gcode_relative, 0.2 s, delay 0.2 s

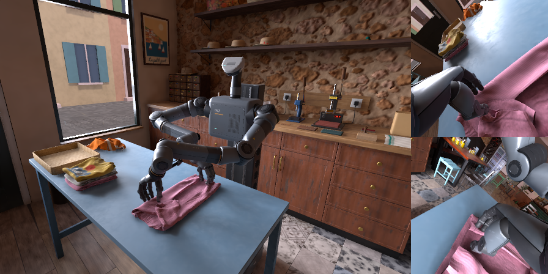R 363 40 33, 0 15 -99, -6 99 15, 33, tips 17 22 124, 26 72 124, 6 72 125, -15 72 121. L 646 -24 42, 0 11 -99, -4 99 11, 34, tips 17 -21 123, 26 -72 125, 6 -72 125, -15 -71 121. Base. Camera 1138 623 562, -76 -58 -30, -61 79 2

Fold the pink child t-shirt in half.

T1 G91 G1 X-0.6 Y-6.4 Z17.1 A-0.7 B-0.1 C0.0 S33.4
T2 G91 G1 X-0.1 Y0.6 Z15.4 A-1.2 B0.2 C0.0 S34.1
